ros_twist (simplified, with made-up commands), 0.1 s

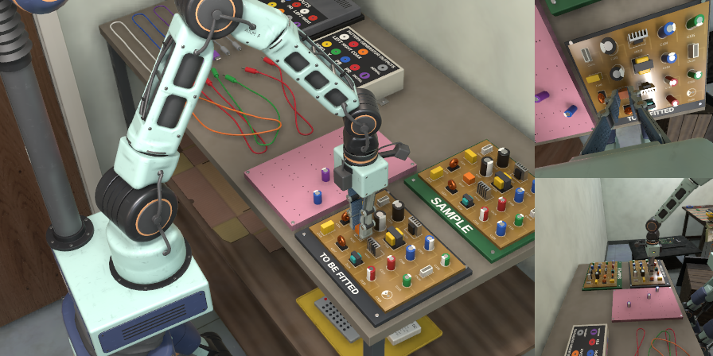R 442 -44 40, 0 0 -100, 8 -100 0, 19. Camera -176 -1094 1312, 28 68 -68, 89 -44 -7

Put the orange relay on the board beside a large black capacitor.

twist: {linear: {x: 0.000, y: 0.000, z: -0.025}, angular: {x: 0.00, y: 0.00, z: 0.00}}
gripper: {position: 0.011}
